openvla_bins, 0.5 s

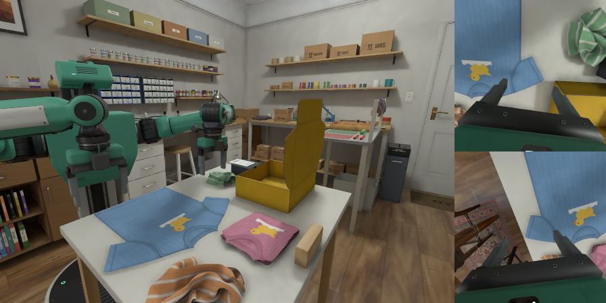R -314 108 537, 0 97 24, 72 -17 67, 94. L -53 64 810, -1 97 25, 72 -17 68, 93. Base. Camera 401, 0 -97 -25

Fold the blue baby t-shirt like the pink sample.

127 124 208 128 120 125 179 127 154 94 128 120 126 179 128 128 128
